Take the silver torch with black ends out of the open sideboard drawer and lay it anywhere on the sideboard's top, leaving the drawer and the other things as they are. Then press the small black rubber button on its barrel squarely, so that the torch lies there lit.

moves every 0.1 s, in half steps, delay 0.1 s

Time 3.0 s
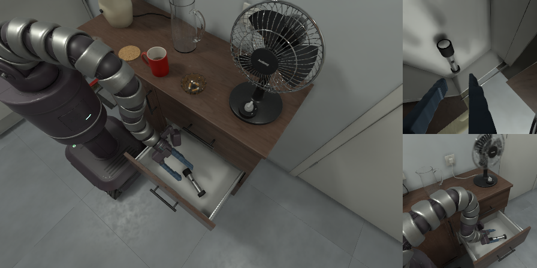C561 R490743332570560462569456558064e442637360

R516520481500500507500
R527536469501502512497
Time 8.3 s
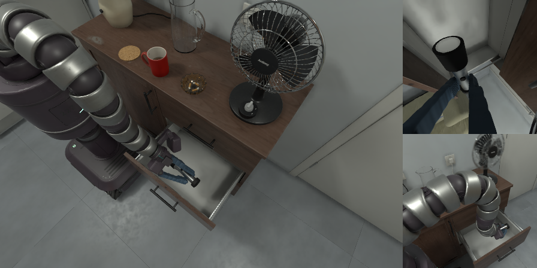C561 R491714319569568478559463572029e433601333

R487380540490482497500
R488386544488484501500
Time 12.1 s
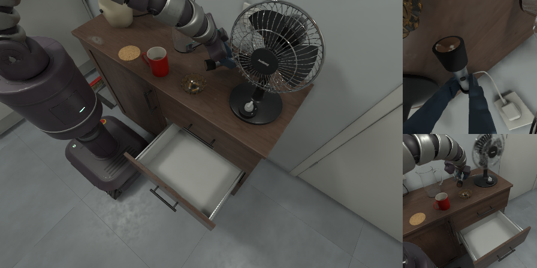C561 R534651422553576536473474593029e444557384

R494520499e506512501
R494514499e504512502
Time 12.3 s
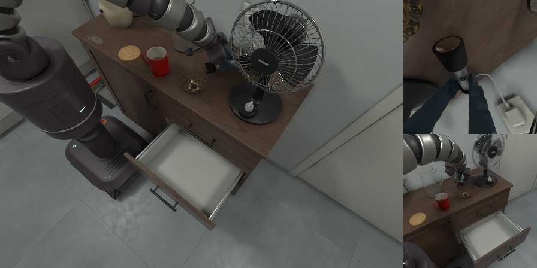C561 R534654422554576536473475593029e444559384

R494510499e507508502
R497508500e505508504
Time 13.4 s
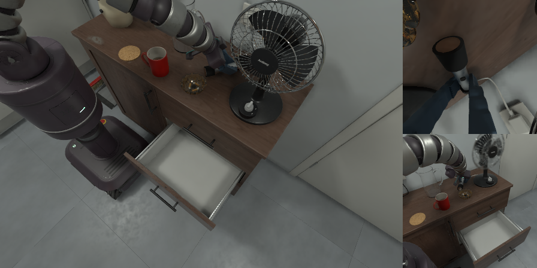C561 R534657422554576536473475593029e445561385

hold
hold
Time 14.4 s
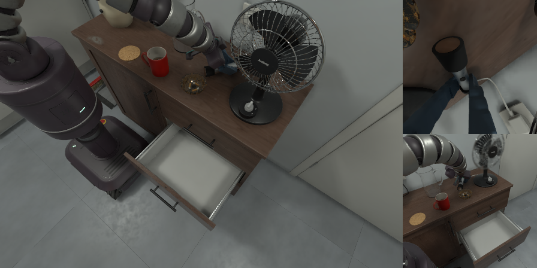C561 R533658422554576537473474593044e445561385

hold
R499496498
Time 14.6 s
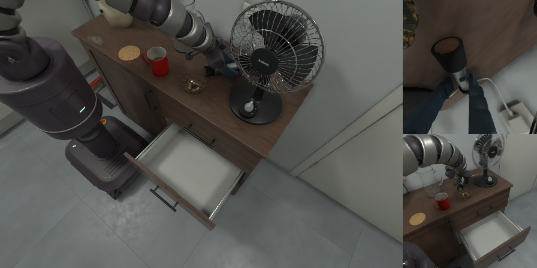C561 R533657422554576537473474593047e445561385

R497486502
R491474504
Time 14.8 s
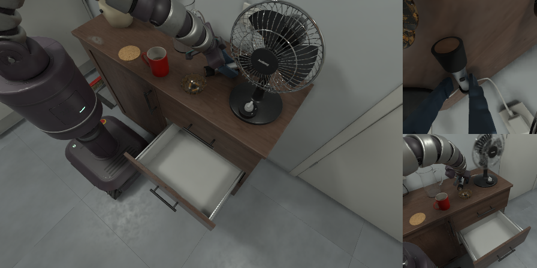C561 R533657422554576536473474593048e445560384

R483452500
R480434490500502503493
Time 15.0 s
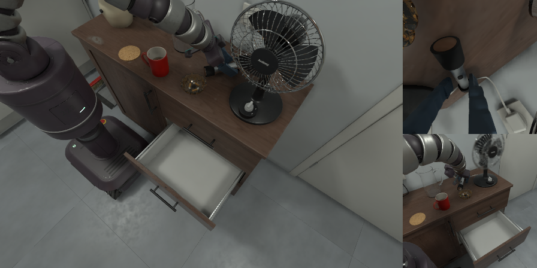C561 R532653423554576536474475593048e444556383

R477436482499512516500
R477454480500524530487
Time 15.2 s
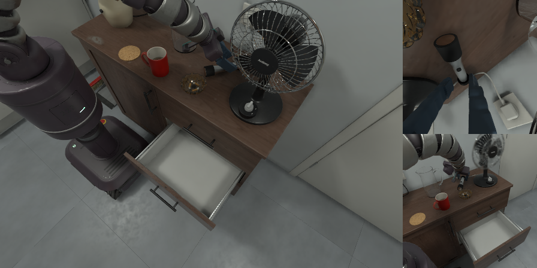C561 R530646421552578533479474594041e443547383

R483472478498532537500
R486484478496536541492
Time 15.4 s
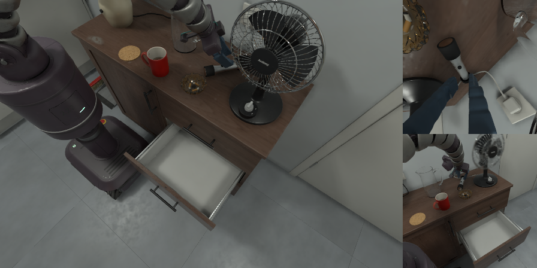C561 R528643419545585527493472596034e444541388

R486494481493538540500
R487496482492540539492
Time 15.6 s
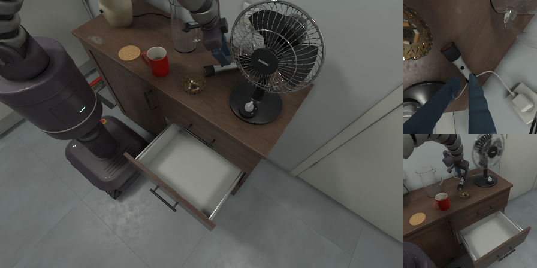C561 R527642416535591520511475596026e448540394

R488498484489542536500
R489500486489540531495
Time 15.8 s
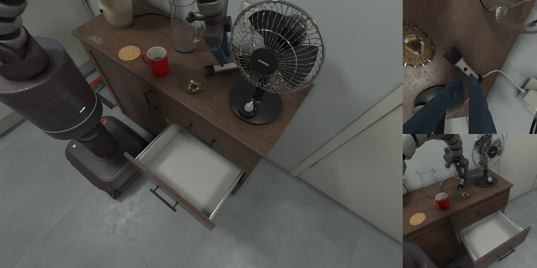C561 R525643414525596511529481594019e452542400

R489496488489534526500
R492498489492526519500
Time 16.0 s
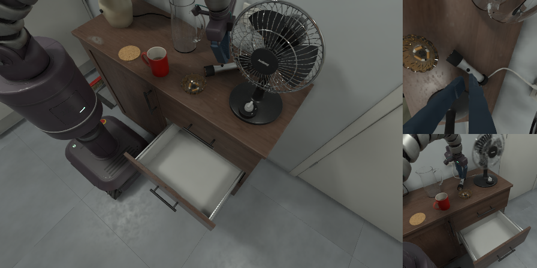C561 R524643413516599505543488589014e456545403

R496496495494512509500e517528522
hold
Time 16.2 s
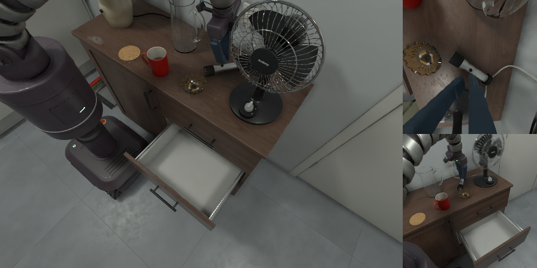C561 R524643413513599502548492587014e458548405

hold
hold
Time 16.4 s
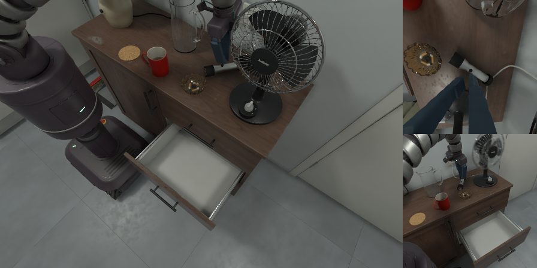C561 R524643412512599502549492587014e458548406

R498496501500500500500
hold
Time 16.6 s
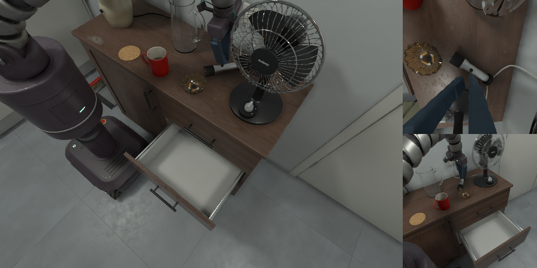C561 R524643412512599502548493587014e458549406

R497504502499500506500
R494518505498500514500
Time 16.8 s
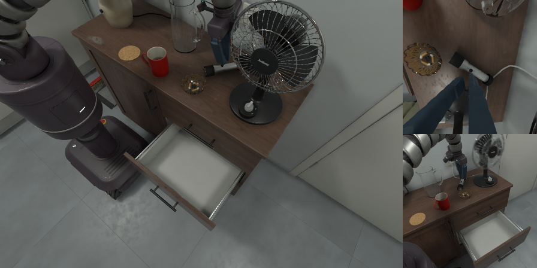C561 R524643413510599501549494587014e459550406

R492532509498500517500
R492536509498500514500e532568503
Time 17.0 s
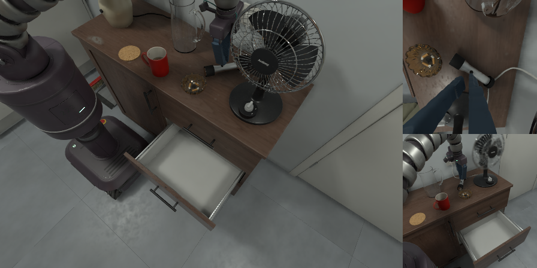C561 R523647414504600501549498587014e463558408

R492528506499500508500
R493520500
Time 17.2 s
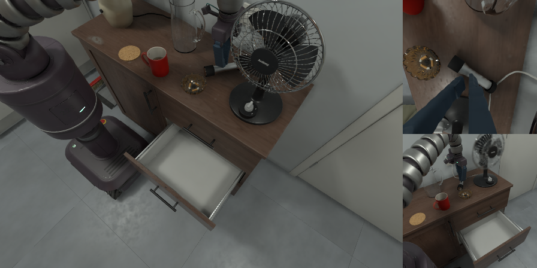C561 R523651414500600500549500587014e465562408

R497512500
R499510498
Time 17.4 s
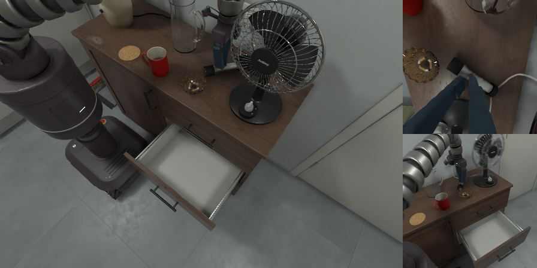C561 R523653415500600500549500587014e465563408

R497508500
hold
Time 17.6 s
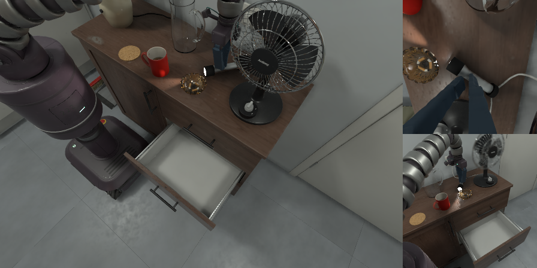C561 R523653415500600500549500587014e465563408

hold
R497486500
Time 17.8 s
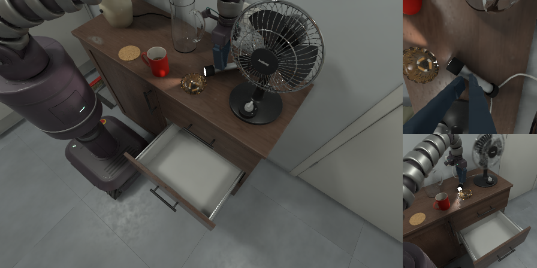C561 R523653415500600500549500587014e466564408

R496466498500500497513
R496452498501500492500e477448502
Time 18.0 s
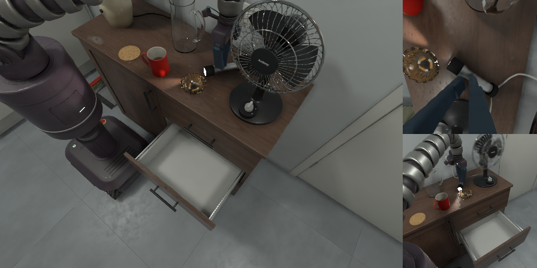C561 R523650415501600500549499587017e465561407

R493448498502500486500e462430503
R491452502501500482526e455426504
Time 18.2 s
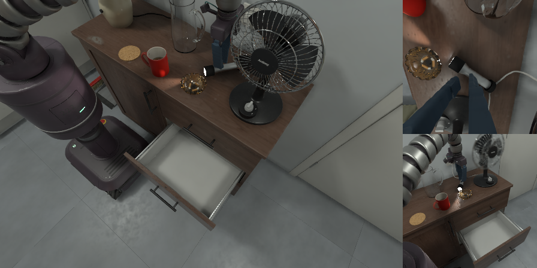C561 R522645414506600501549496587027e461553408

R489458498500500480500e450430497
R487464500500500477500e447436490
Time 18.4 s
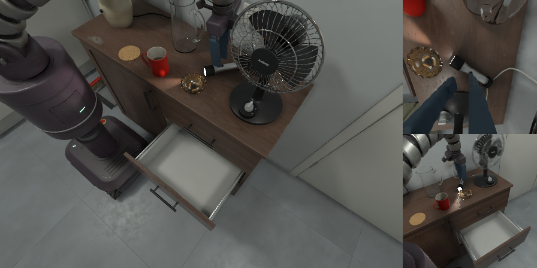C561 R522641414514599502549492587052e455545407

R487466500502500476500
R487464502502500473528
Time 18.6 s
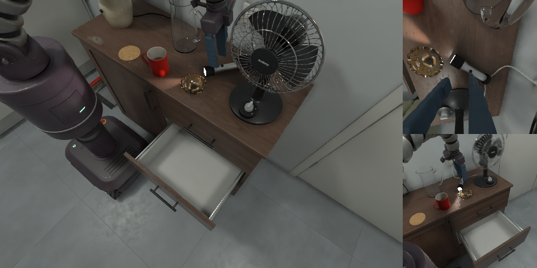C561 R521638414522597502548487587053e449538405

R488460501503500470500
R487458502503500468500e433454465
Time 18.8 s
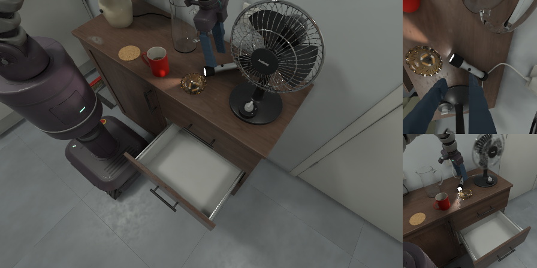C561 R520634415533594503546481587080e442532402

R486456501505500466525e435458467
R485452506507498462500e434458485
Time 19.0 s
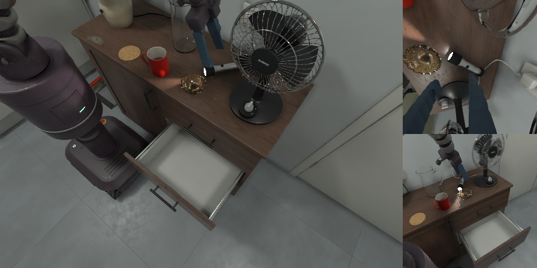C561 R518629415545589504543474586091e434527398

R483450498505500461525
R481458494505500466500
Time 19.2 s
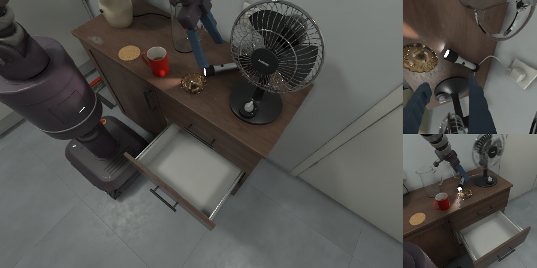C561 R517624415559581506538466586114e426522400

R485466494505500474500
R492478493504500482500
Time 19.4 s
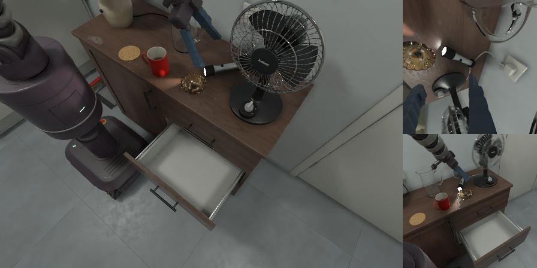C561 R515620415567574507534461586116e420521403

R496488495
R499496498
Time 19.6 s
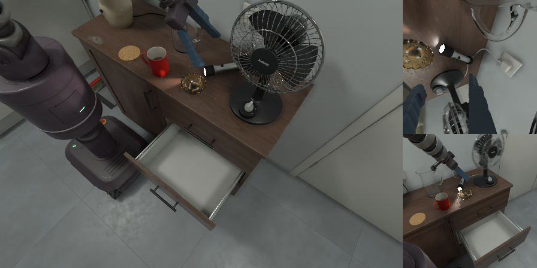C561 R515619415569572508533459585116e419521404

hold
hold
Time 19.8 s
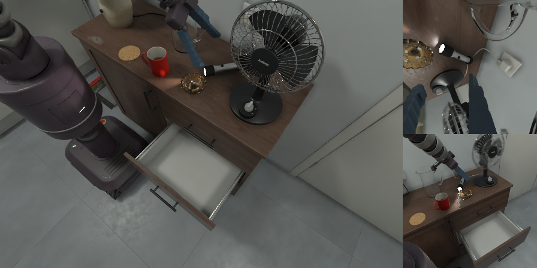C561 R515619415569572508533459585116e419521404

hold
hold
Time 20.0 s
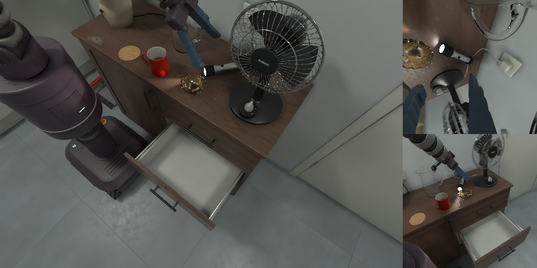C561 R515619415569572508533460585116e419521403

hold
hold
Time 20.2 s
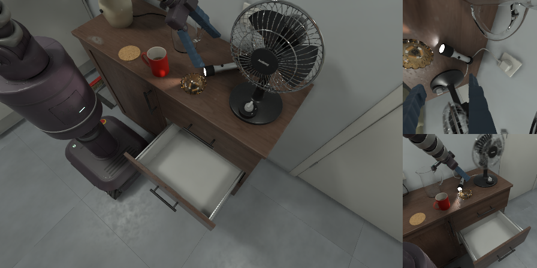C561 R515619415569572508533460585116e419521403

hold
hold
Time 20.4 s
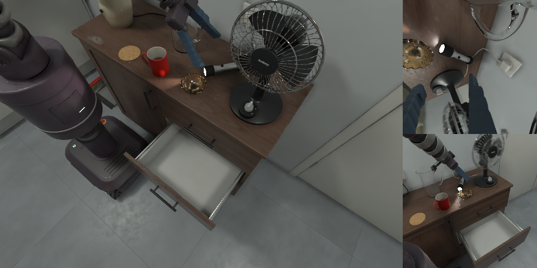C561 R515620415569572508533460585116e419521403

hold
hold
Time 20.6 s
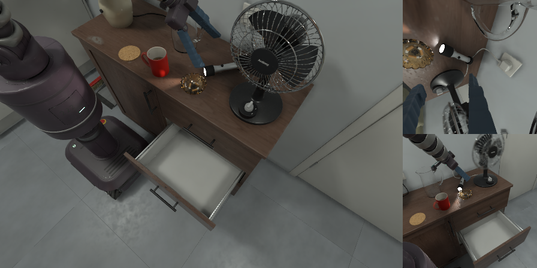C561 R515619415569572508533460585116e419521403

done
